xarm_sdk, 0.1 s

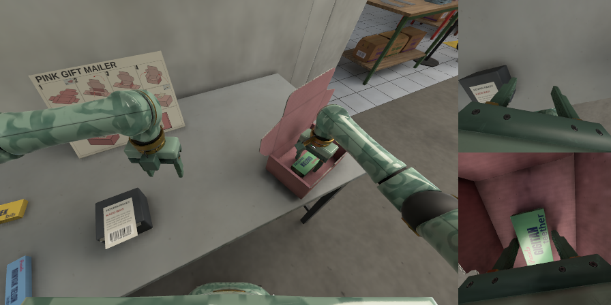R 535 -286 801, -1 0 -100, 76 65 0, 66. L 413 173 927, 1 0 -100, -3 -100 0, 70. Base. Head 0 52. Camera 145 0 1357, 62 0 -79, 0 -100 0
right.set_servo_cartesian([534.8, -285.5, 800.7, -179.7, -0.2, 130.7])
right.set_gripper_position(512)
left.set_servo_cartesian([412.9, 172.9, 927.5, -179.8, -0.4, -1.6])
left.set_gripper_position(544)
base.move(0.0, 0.0, 0.0)
head.move(0.0, 52.0)

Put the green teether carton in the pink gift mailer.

right.set_servo_cartesian([534.7, -284.8, 806.1, -179.9, -0.1, 130.7])
left.set_servo_cartesian([412.9, 173.0, 927.4, -179.8, -0.4, -1.6])
base.move(-0.1, -0.2, 0.0)
